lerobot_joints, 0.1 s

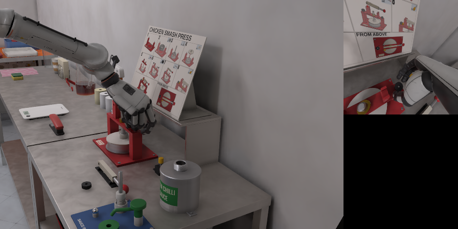R joints -6 12 104 -40 44 69, 698 33 142, 15 26 -95, 66 -75 -10, 42, tips 22 35 177, 33 98 178, 9 98 178, -14 57 94, -31 55 84. Torso joints 409. Base. Camera 186 -1100 615, 47 82 -33, 87 -49 2
{"j1.pos": -6.1, "j2.pos": 11.6, "j3.pos": 103.5, "j4.pos": -40.1, "j5.pos": 43.8, "j6.pos": 68.5, "grip.pos": 31, "thumb_x.pos": 21.5, "thumb_y.pos": 34.7, "thumb_z.pos": 176.8, "index_x.pos": 33.4, "index_y.pos": 97.8, "index_z.pos": 178.2, "middle_x.pos": 8.6, "middle_y.pos": 98.0, "middle_z.pos": 177.8, "ring_x.pos": -13.8, "ring_y.pos": 57.0, "ring_z.pos": 93.8, "little_x.pos": -30.7, "little_y.pos": 55.3, "little_z.pos": 84.3, "t1.pos": 409.1, "forward.pos": 0.0, "left.pos": 0.0, "turn_left.pos": 0.0}

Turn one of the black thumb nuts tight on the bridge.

{"j1.pos": -5.7, "j2.pos": 13.8, "j3.pos": 101.0, "j4.pos": -39.7, "j5.pos": 43.7, "j6.pos": 68.5, "grip.pos": 31, "thumb_x.pos": 21.8, "thumb_y.pos": 34.1, "thumb_z.pos": 176.7, "index_x.pos": 33.3, "index_y.pos": 97.7, "index_z.pos": 178.2, "middle_x.pos": 8.5, "middle_y.pos": 98.0, "middle_z.pos": 177.8, "ring_x.pos": -13.9, "ring_y.pos": 57.1, "ring_z.pos": 94.0, "little_x.pos": -30.4, "little_y.pos": 55.2, "little_z.pos": 84.3, "t1.pos": 409.1, "forward.pos": 0.0, "left.pos": 0.0, "turn_left.pos": 0.0}
